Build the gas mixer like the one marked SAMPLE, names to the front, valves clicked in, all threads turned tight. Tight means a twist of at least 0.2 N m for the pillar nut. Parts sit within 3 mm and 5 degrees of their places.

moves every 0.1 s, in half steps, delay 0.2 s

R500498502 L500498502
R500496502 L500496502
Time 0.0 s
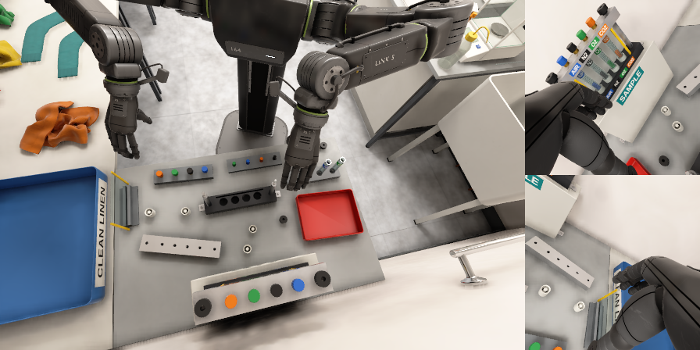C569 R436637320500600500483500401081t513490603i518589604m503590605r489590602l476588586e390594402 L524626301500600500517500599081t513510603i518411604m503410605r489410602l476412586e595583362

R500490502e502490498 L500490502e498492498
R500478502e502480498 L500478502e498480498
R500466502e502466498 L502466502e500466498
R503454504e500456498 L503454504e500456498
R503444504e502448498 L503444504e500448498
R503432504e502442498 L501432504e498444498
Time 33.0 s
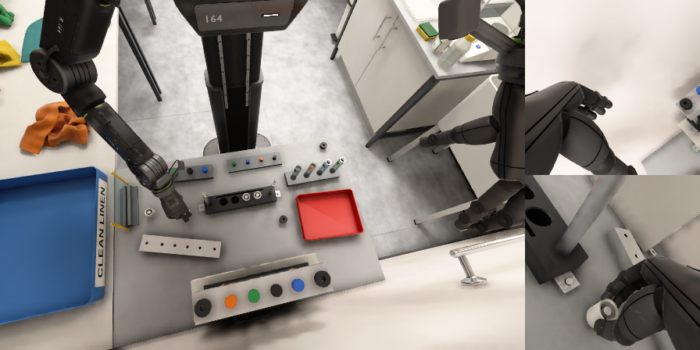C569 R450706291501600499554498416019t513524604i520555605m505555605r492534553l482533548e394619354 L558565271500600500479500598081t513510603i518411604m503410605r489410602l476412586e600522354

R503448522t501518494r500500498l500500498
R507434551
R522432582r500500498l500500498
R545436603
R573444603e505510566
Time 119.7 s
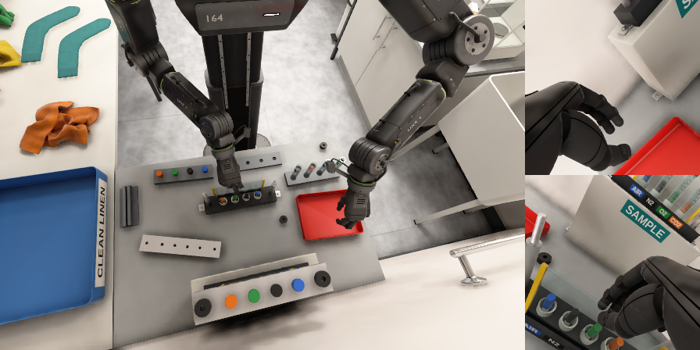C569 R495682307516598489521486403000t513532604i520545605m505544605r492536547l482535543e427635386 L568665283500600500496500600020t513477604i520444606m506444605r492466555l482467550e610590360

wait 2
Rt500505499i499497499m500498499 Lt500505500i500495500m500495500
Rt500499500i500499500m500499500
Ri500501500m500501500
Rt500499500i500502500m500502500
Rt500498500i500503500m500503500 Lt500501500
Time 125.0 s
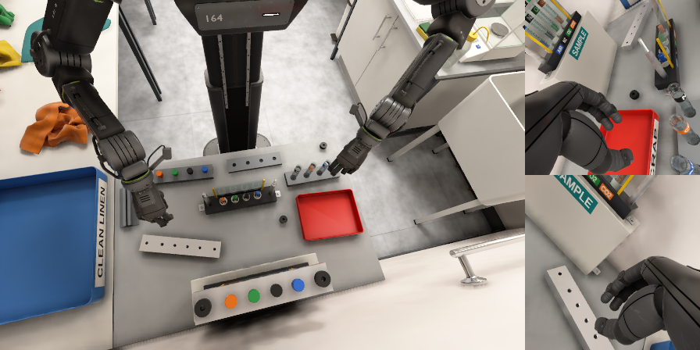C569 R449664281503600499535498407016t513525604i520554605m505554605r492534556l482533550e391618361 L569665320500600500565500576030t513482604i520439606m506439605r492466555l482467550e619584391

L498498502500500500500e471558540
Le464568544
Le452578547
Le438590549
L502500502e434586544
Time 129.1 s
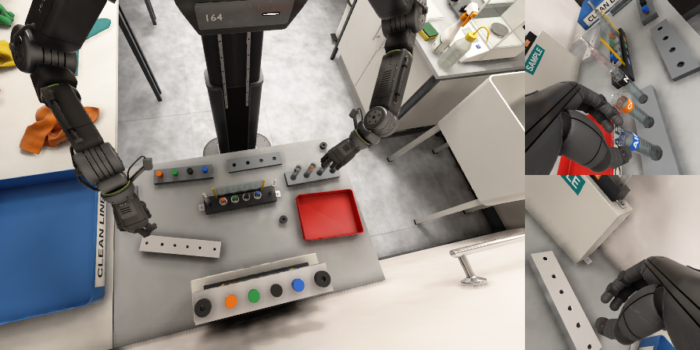C569 R439665275500600500538500408016t513525604i520554605m505554605r492534556l482533550e386613357 L570682331500600500584500555024t512479604i520443606m506442605r492466555l482467550e604609408

hold
L500500502
hold
Lt500495500i500506500m500504500
hold
Li500506500m500505500
Lt500496500i500506499m500505500
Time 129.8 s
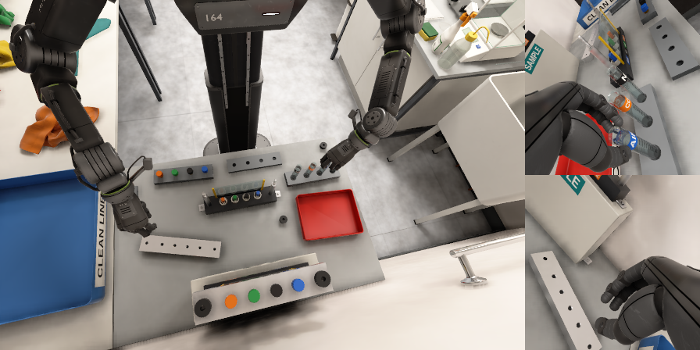C569 R439665275500600500538500408016t513525604i520554605m505554605r492534556l482533550e386613357 L570683331500600500584500555020t513477604i520445606m506444605r492466555l482467550e603609408

Lt500501500i500502499m500505500
Lt500497499i500502499m500501499
Lt501490497i499504499m499502499r500500499l500500499
Lt502483495i499506498m499504498r500500497l500500498
L500488502i499507498m499506498l501500498
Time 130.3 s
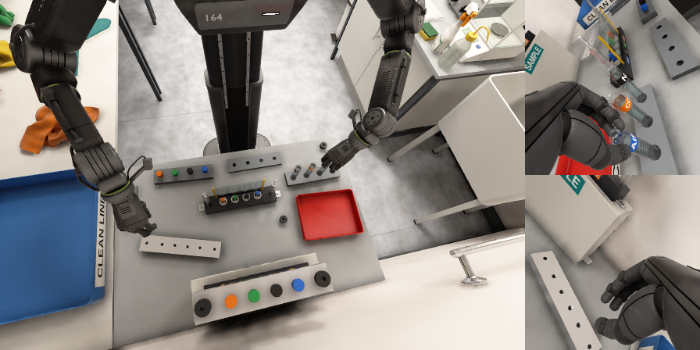C569 R439665275500600500538500408016t513525604i520554605m505554605r492534556l482533550e386613357 L570683331500600500584500555015t512476605i520449605m506448605r492466555l482467550e603609408

L500468502i498508497m500507497l501500498
L497442490r500500498l501500498
L488422473r500500498
L476418445r500500498l500500498
L461428413
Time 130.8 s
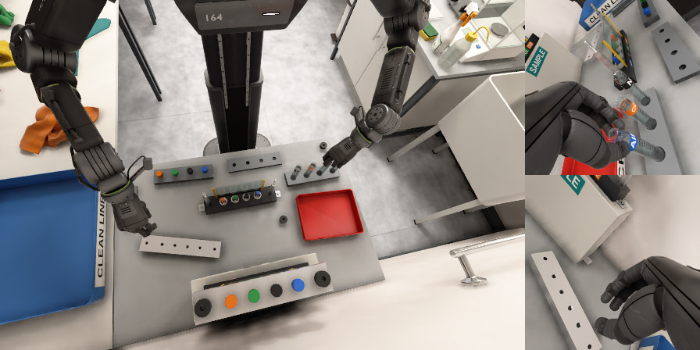C569 R439665275500600500538500408016t513525604i520554605m505554605r492534556l482533550e386613357 L570677330500600500584500555012t513474604i520449605m505448605r492466552l483467547e605607409

L450440390t501486495r499500498l500500498
L444450377500502500500
L432452378r500500498l500499498
L419450388500502500500
L400446411
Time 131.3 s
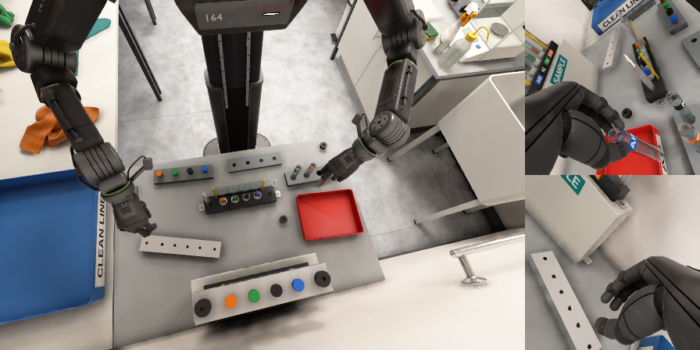C569 R439665275500600500538500408016t513525604i520554605m505554605r492534556l482533550e386613357 L562665311500600500584500555012t513474604i520449605m505448605r492466549l482467544e603612395

R498498502 L384444438i499508498r500499499l500499499e456522405
L372446470e468508420
L364448497e474502433
L361452516e475500439
L361454528t501486496r499499499e477494437
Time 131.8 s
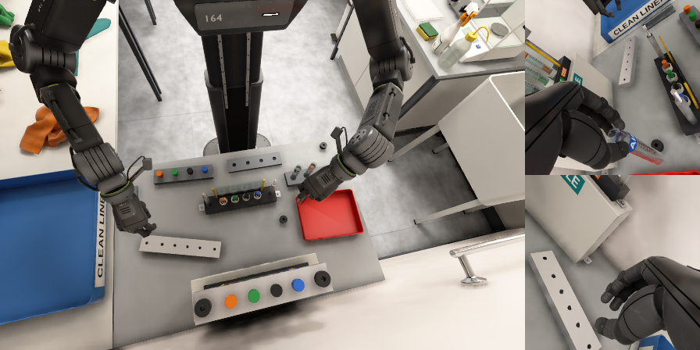C569 R438665275500600500538500408016t513525604i520554605m505554605r492534556l482533550e386612357 L540654296501600501584499554012t513473604i520449606m505448605r492465547l482465543e594619374

L376480534e474496447
L400520536500502502500
L430560536
L460584532
L484586527
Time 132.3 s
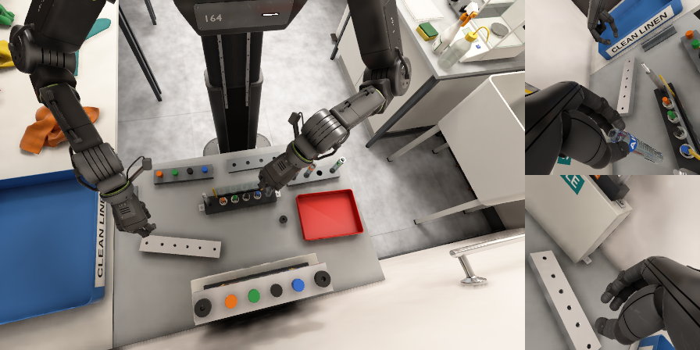C569 R438665274500600500538500408016t513525604i520554605m505554605r492534556l482533550e386612357 L515651301501600500584499554012t512474604i520449606m505448605r491464547l482465542e589619363

L495574521
L500554514
hold
hold
hold
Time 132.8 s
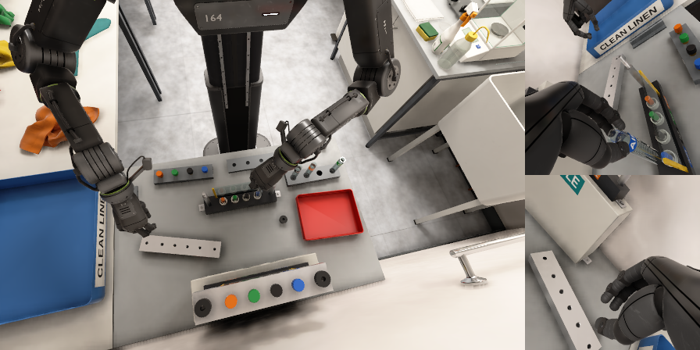C569 R438665275500600500538500408016t513525604i520554605m505554605r492534556l482533550e386612357 L511666305500600500585500553012t512474604i520449606m505448605r491464547l482465542e585623367

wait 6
Lr500499500l501501502
hold
hold
Ll501501501
hold
Ll501501501
hold
hold
hold
L501500504
L501502506502500502500
L501502508503500504500
L501504508503502506500
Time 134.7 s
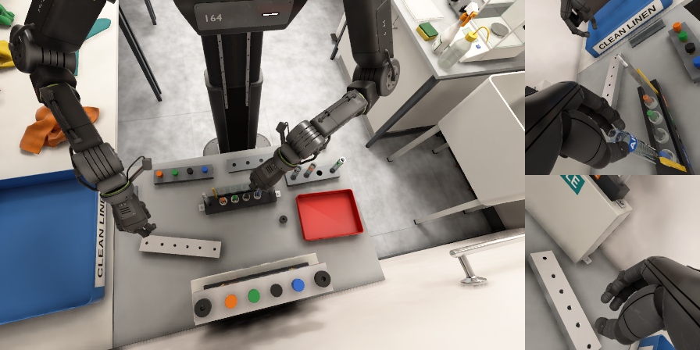C569 R438665274500600500538500408016t513525604i520554605m505554605r492534556l482533550e386612357 L511666306500600500585500553012t512474604i520449606m505448605r491464547l483467545e585624368

L501506508
L501510506
L501512504
L500512502
L500514502
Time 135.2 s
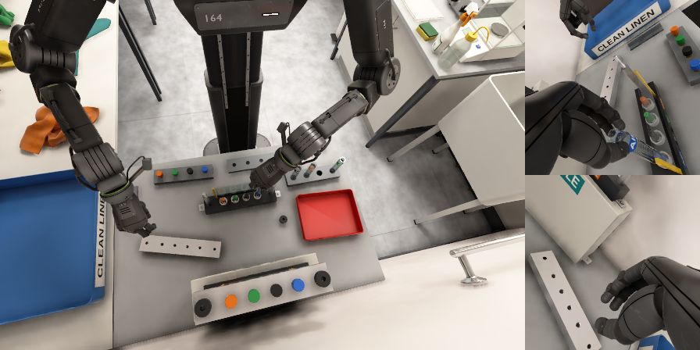C569 R438665274500600500538500408016t513525604i520554605m505554605r492534556l482533550e386612357 L511668307497600502585501553012t512474604i520449606m505448605r491464547l483467545e586624369

L500514502
L500514502
L500514502
L500514502
L500514502
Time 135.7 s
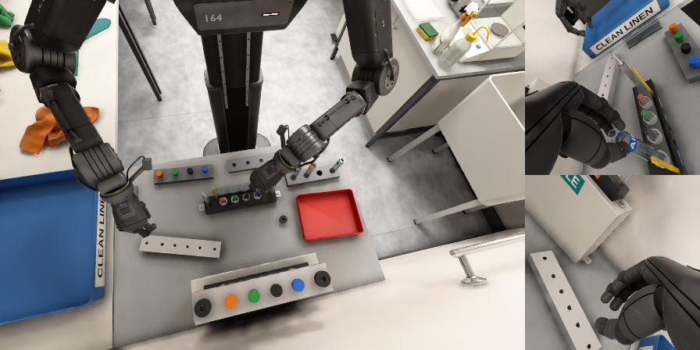C569 R438665274500600500538500408016t513525604i520554605m505554605r492534556l482533550e386612357 L511671307497600502585501553012t512474604i520449606m505448605r491464547l483467545e585624369

L500514502
L500514502
L502514502
L502514502
L502514502
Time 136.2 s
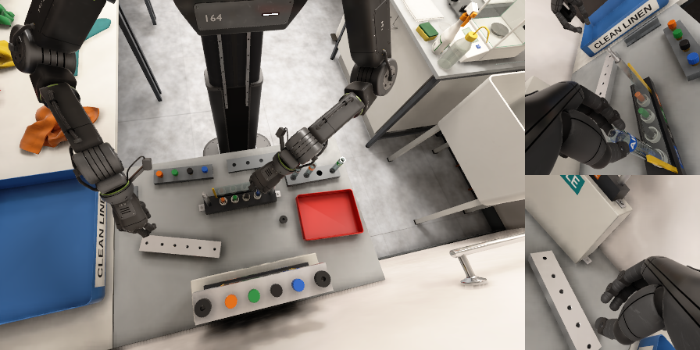C569 R438665274500600500538500408016t513525604i520554605m505554605r492534556l482533550e386612357 L511674307497600502585501553012t512474604i520449606m505448605r491464547l483467545e584625370

L500514502
L500514502
L500516502
L502516502
hold
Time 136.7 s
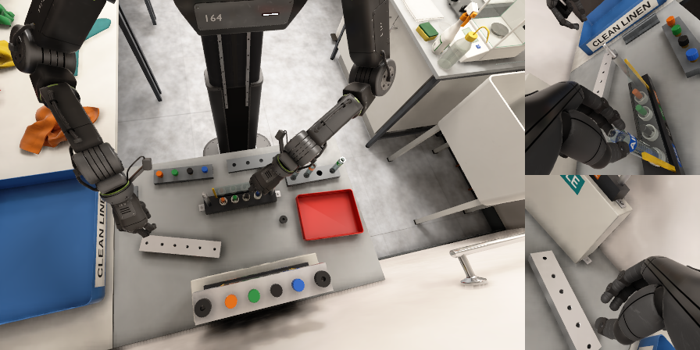C569 R438665274500600500538500408016t513525604i520554605m505554605r492534556l482533550e386612357 L511677306497600502585501553012t512474604i520449606m505448605r491464547l483467545e584625370

hold
hold
L501500504
hold
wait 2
Lt501487497i499507498m500506498l500501501
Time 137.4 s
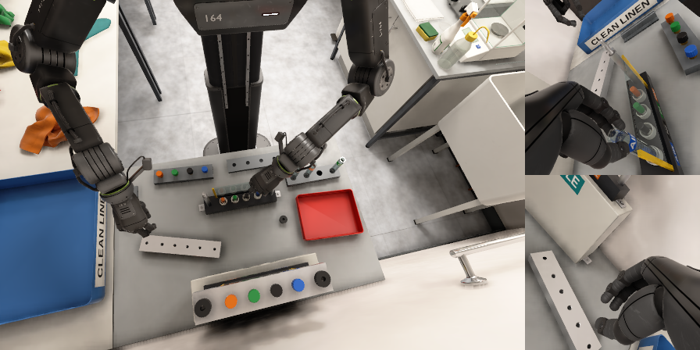C569 R438665275500600500538500408016t513525604i520554605m505554605r492534556l482533550e386612357 L511679307497600502585501553012t512474604i520449606m505448605r491464547l483467545e583626370

Lt500494499i499503499m500503499
Lt500501500i500499500m500499500l500499500
Ll500499499
Lt500501500i500498500m500498500
Lt500502500i500498500m500498500
Lt500504500i500496500m500496500l501500500
Lt500506500i500493500m500494500r500500503l500500502
Lt500504500m500496500r500502505l500500503
Lr500502506
Lr500501503
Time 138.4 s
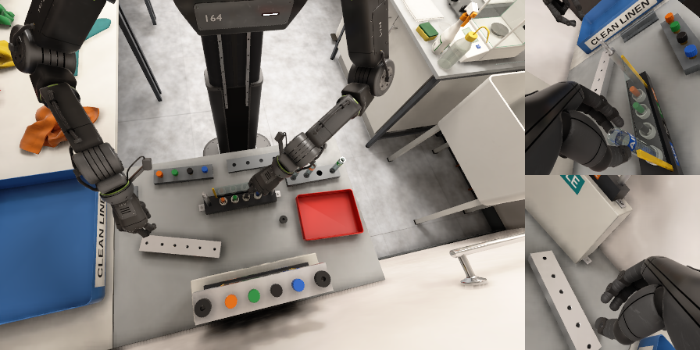C569 R438665274500600500538500408016t513525604i520554605m505554605r492534556l482533550e386612357 L511679307497600502585501553023t512479605i520444606m505442605r491464547l482467545e583626370

Lr500500502l501500501
Lt501500500r500500502l500500501
L500486502l500500501
L502470502l500500501
L511446507500496500500r500500501l501500501
L522428513500492500500l501500501
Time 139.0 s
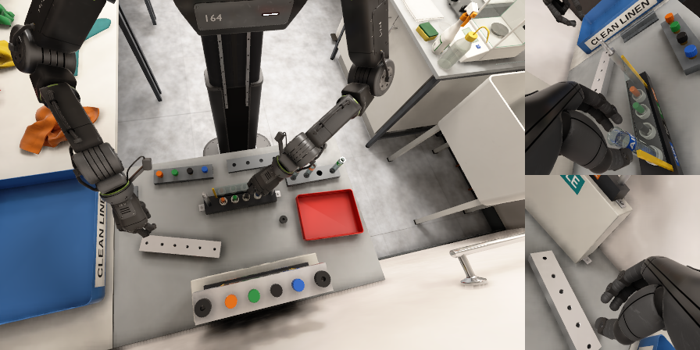C569 R438665274500600500538500408016t513525604i520554605m505554605r492534556l482533550e386612357 L511679307497600502585501553028t513481605i520440606m505441605r491466554l482467548e583626370

L549430529500490498500r500501501
L577446546500488498500l500500501
L599468559500486498500
L611484567500486498500
L611494567500486498500
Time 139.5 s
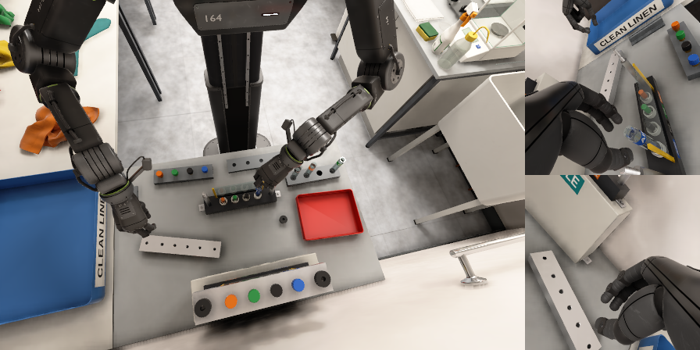C569 R438665274500600500538500408016t513525604i520554605m505554605r492534556l482533550e386612357 L517667310498600501582501557028t513481605i520440606m505441605r492466555l482467550e590622374

L606498564500486498500
L590510552499488496500
L570524540500490498500
L544538528500492498500
L524540515
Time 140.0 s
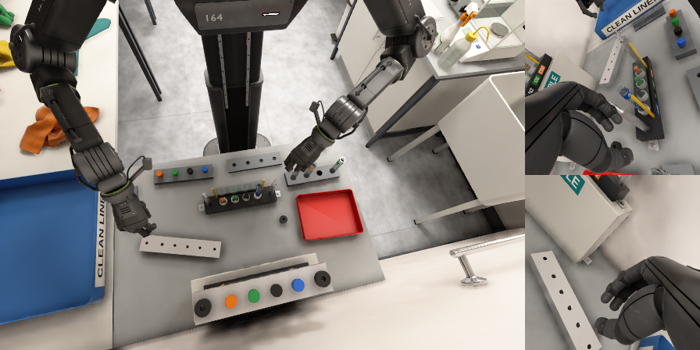C569 R439665275500600500538500408016t513525604i520554605m505554605r492534556l482533550e386612357 L539665322499600500576500565028t513481605i520440606m505441605r491466556l482467550e606609390

L509532507
L503518504
hold
hold
hold
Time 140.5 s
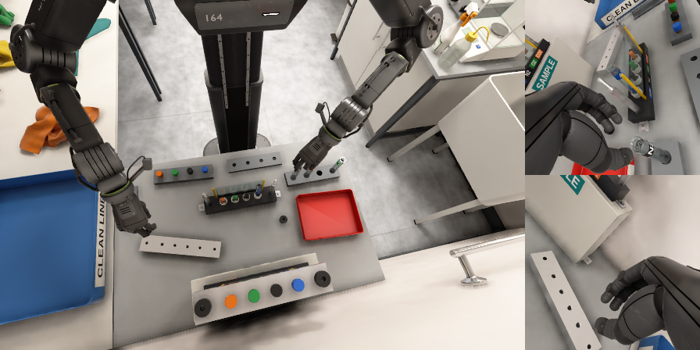C569 R438665274500600500538500408016t513525604i520554605m505554605r492534556l482533550e386612357 L544672325500600500574500567028t513481605i520440606m505441605r491466556l482467550e608607394

L498516502498498500500t500498500i500502500m500501500
L498530502t500496499i500504499
L499546504t500491498i499506499m500504499r500500498l500500499
L501550504500498498500t500499500i500501500m500501500r500499500l501500500
L501544504r500500501
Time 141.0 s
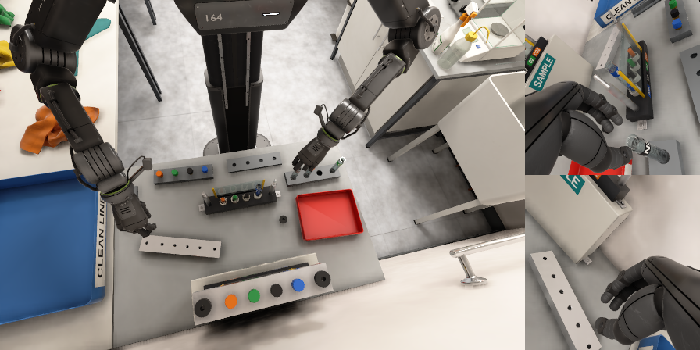C569 R438665275500600500538500408016t513525604i520554605m505554605r492534556l482533550e386612357 L544675325500600500573500568024t513479604i520443605m505441605r492466556l482467550e607608395

L500534502t500504501i500498500r500500501
L500520502
hold
hold
hold
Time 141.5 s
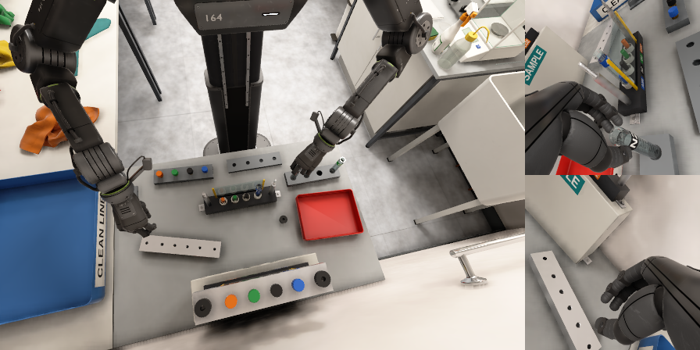C569 R438665275500600500538500408016t513525604i520554605m505554605r492534556l482533550e386612357 L544683325501600500573500568024t513479605i520443605m505442605r492466556l483467550e604611395

hold
hold
hold
L498500502
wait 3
Lt500496500i500502500m500502500
Lt500494500i500504500m500505500
Li500504500
Lt500495500i500504500m500505500
Lt499500500i500505500m500499500
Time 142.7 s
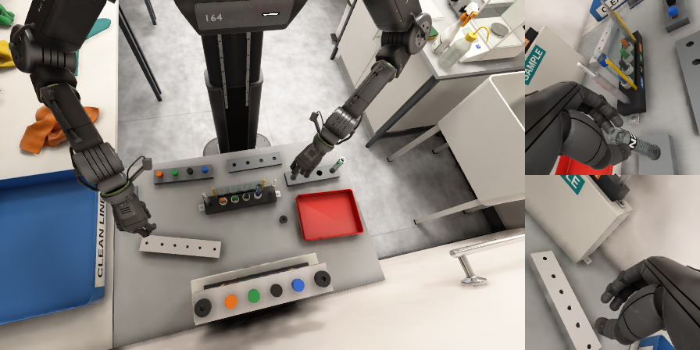C569 R438665275500600500538500408016t513525604i520554605m505554605r492534556l482533550e386612357 L544683326501600500573500568017t513475605i520445605m505445605r492466556l483467550e604612395

Lt500498500i500501500m500501500
Lt501492497i500502499m500504498r500500499l500500499
Lt502486496i499503499m500506498r500500497l500500498
L500496500t501490497m500505498
L500480500t501490497i499505498m500506498l501500498
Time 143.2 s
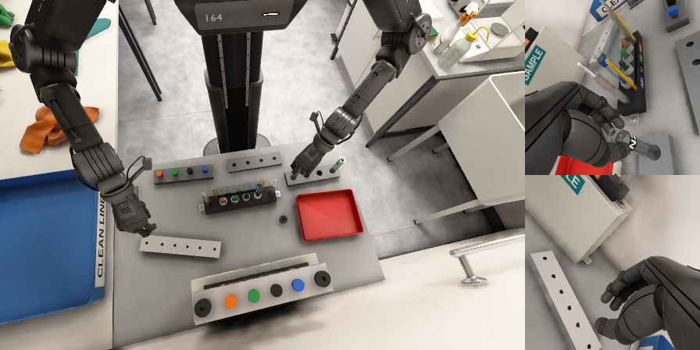C569 R438665275500600500538500408016t513525604i520554605m505554605r492534556l482533550e386612357 L544683326501600500573500568014t513474605i520447605m505446605r492466555l483467550e604612395

L500458502r500500498l501500498
L500430502t500490497r500500498
L498406500i499504499r500500498l500500498
L493386497
L487372494t501488497r500500498l500500498
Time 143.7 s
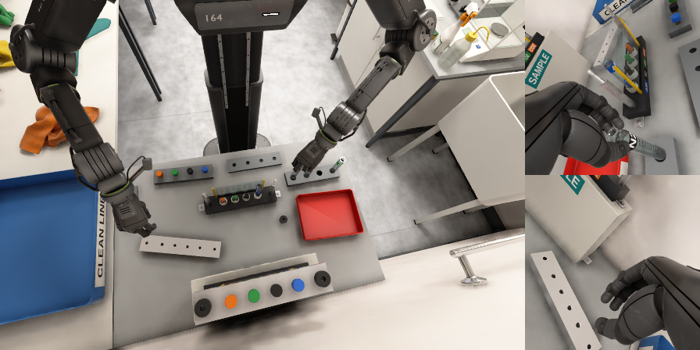C569 R438665275500600500538500408016t513525604i520554605m505554605r492534556l482533550e386612357 L544676325501600500573500569013t513473604i520448605m506447605r492466552l483467547e606610395

L474368488t501487496i499506498m499507497r500500498
L461372479t501486495m499508497r500500498l500499498
L441388466500502502500r500499498
L423406454
L405432443l500499499
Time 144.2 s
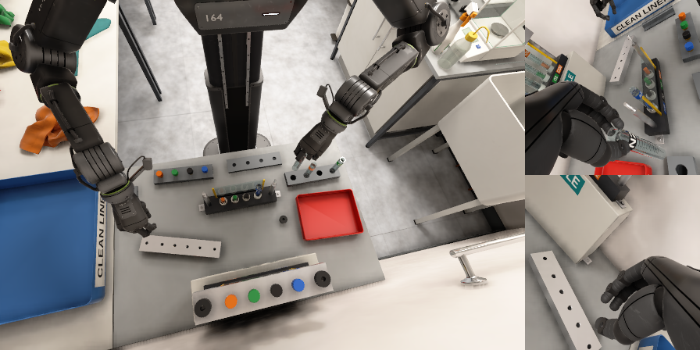C569 R439665275500600500538500408016t513525604i520554605m505554605r492534556l482533550e386612357 L540651323501600500573500569013t513472604i519448605m505446605r492467549l482467544e610604392

L394456434e427550371
L387482431e430526362
L385504431t500488496r500499499l500499500e434504364
L387526433t500487496e425508387
L397546440e417520417
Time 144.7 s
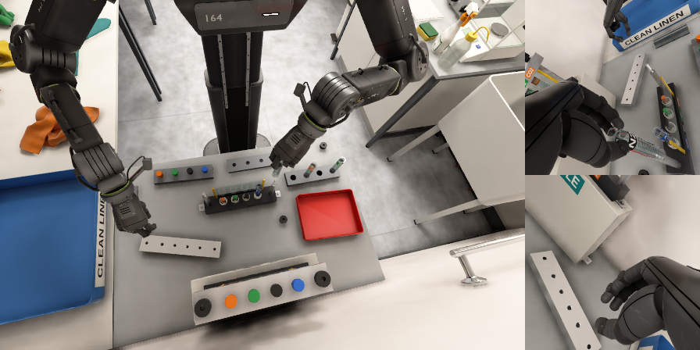C569 R438665274500600500538500408016t513525604i520554605m505554605r492534556l482533550e386613357 L520640310500600500573500568013t513472604i519448605m505446605r492466548l482465543e598614370

L420572463r499499500
L448594487
L473602508
L490596516
L497580519
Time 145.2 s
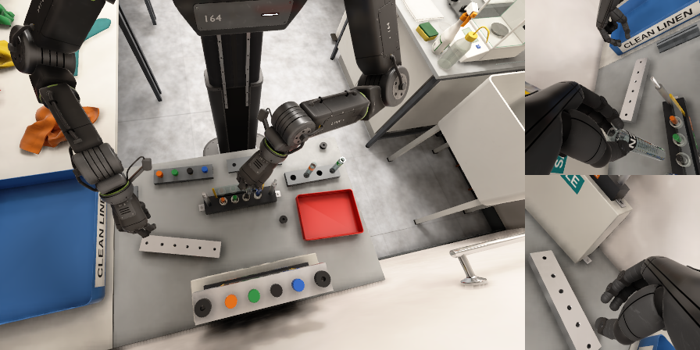C569 R438665274500600500538500408016t513525604i520554605m505554605r492534556l482533550e386612357 L503652301501600500573499568013t513473604i519448605m505447605r491464547l482465543e584618355

L500562514
L499538510t500489496i500505499m500507497
Lt499491497i500504499m500506497
hold
Li499503499m500506498
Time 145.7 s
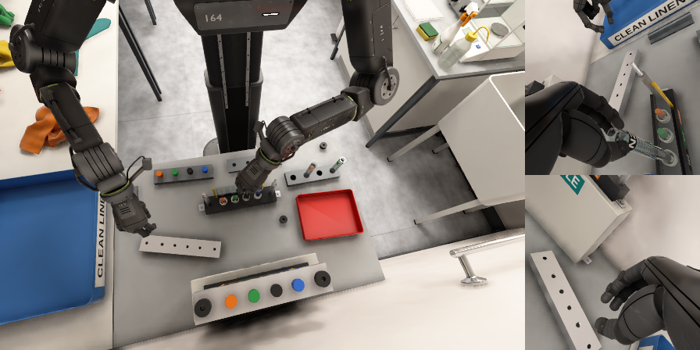C569 R438665274500600500538500408016t513525604i520554605m505554605r492534556l482533550e386612357 L502666303500600500573500568013t513473604i520448605m505447605r491464547l482465543e582622360

Lt500490497
hold
hold
hold
L503500504
hold
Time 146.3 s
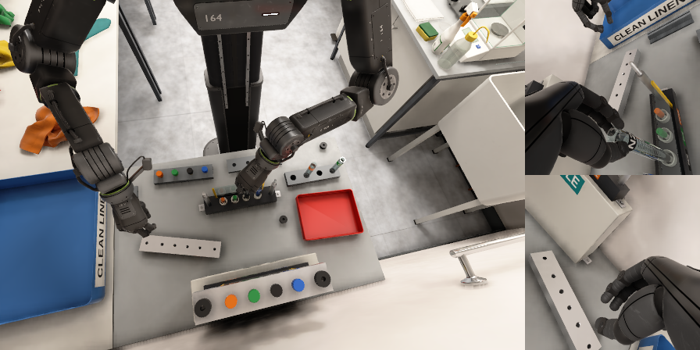C569 R438665274500600500538500408016t513525604i520554605m505554605r492534556l482533550e386612357 L502666303500600500573500568013t512473604i520448605m505446605r491464547l482465543e581623360

hold
hold
L502498502t501491497l501501501
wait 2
Ll501501501
hold
Ll501501501
hold
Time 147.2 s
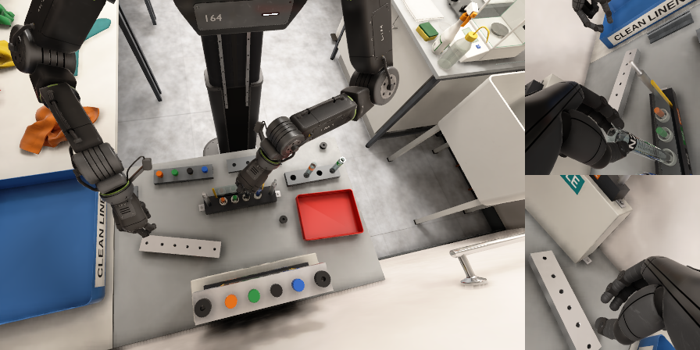C569 R438665274500600500538500408016t513525604i520554605m505554605r492534556l482533550e386612357 L502666303500600500573500568013t513473604i520448605m505447605r491464548l483467544e582623360

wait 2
L501500504498500500500
L499502506496498501500
L499502508494498501500
L497504508494496501500
L499504508494496501500
L501508506
L501512504
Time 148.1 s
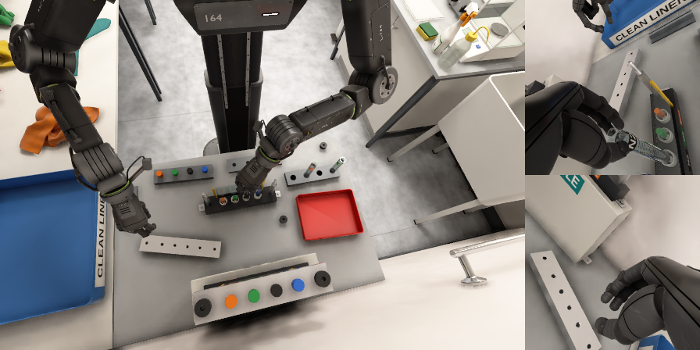C569 R438665274500600500538500408016t513525604i520554605m505554605r492534556l482533550e386612357 L501667304500600497572502569013t513473604i520448605m505447605r491464548l483467544e582623362

L502514502
L500516502
L500514502
L500514502
L501514504
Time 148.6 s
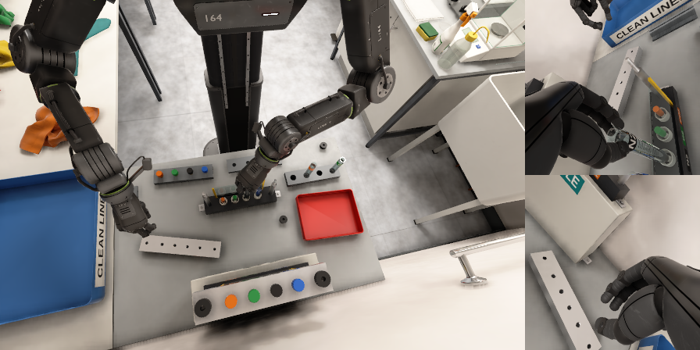C569 R438665274500600500538500408016t513525604i520554605m505554605r492534556l482533550e386612357 L501670304500600496572503570013t513473604i520448605m505447605r491464548l483467544e581624363

L501514504
L501514504
L500514502
L500514502
L502516502
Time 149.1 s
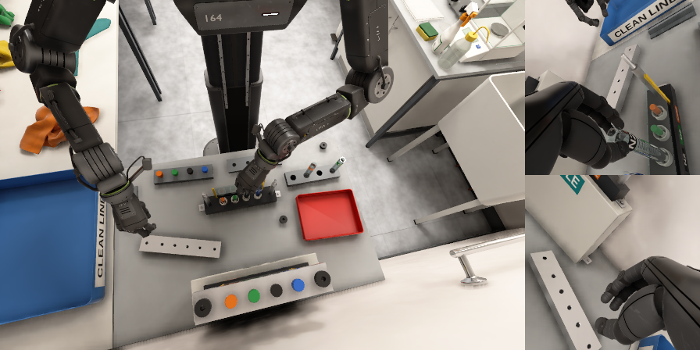C569 R438665274500600500538500408016t513525604i520554605m505554605r492534556l482533550e386612357 L501673304500600496572503570013t513473604i520448605m505447605r491464548l483467544e580625364

L503514504
L503514504
L501514504
L500514502
L500514502
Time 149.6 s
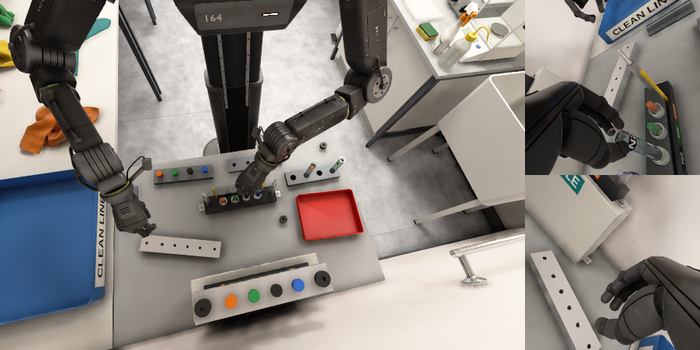C569 R438665274500600500538500408016t513525604i520554605m505554605r492534556l482533550e386612357 L501676305500600496572503570013t513473604i520448605m505447605r491464548l483467544e580626365

L502514502
L502512502
hold
hold
hold
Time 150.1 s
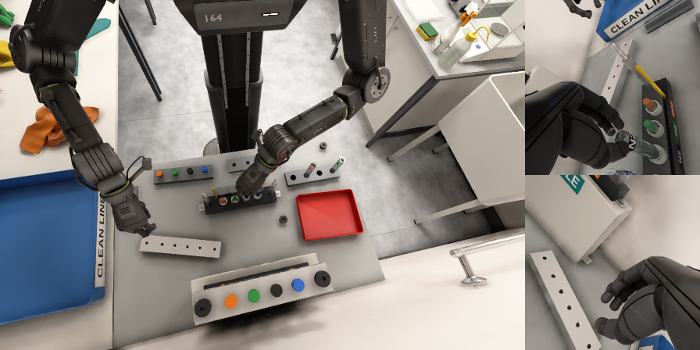C569 R438665274500600500538500408016t513525604i520554605m505554605r492534556l482533550e386612357 L501679304500600496572503570013t513473604i520448605m505447605r491464548l483467544e579626365

Lt500492497m500506498l500501501
Lt500496499i500501500m500503499
Lt500501500i500499500m500499500l500499500
Ll500499500
Lt500501500i500498500m500498500
Lt500502500i500497500m500498500l501500500
Lt500504500i500496500m500496500
Lt500505500i500496500m500496500r500502502l501501502
Li500497500r500502503l500501503
Li500498500r500501505
hold
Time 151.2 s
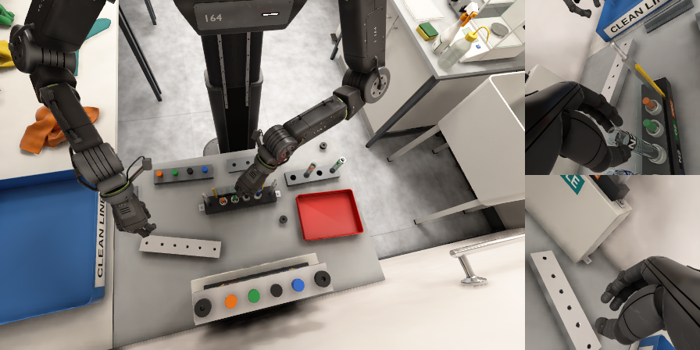C569 R438665274500600500538500408016t513525604i520554605m505554605r492534556l482533550e386612357 L501679304500600496572503570023t512478604i520443605m505442606r491465548l482467545e579626365

L500484502t500501500i500499500r500501503l501500501
L503462504r500501503l501500501
L523440509r500500502l501500501
L551430519l500500501
L585432532502502500500r500500501l500500501
